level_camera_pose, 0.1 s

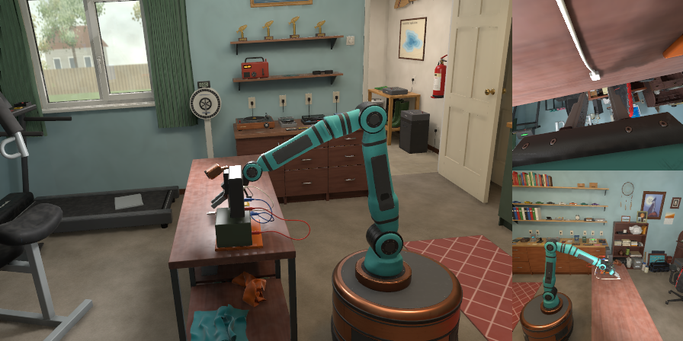R -223 684 1659, -79 60 -9, 11 0 -99, 36. Base. Camera 734, -2 31 95, 100 5 0
R444671665421560491511500401036 B500500500

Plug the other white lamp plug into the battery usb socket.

R443677664420560492510500401036
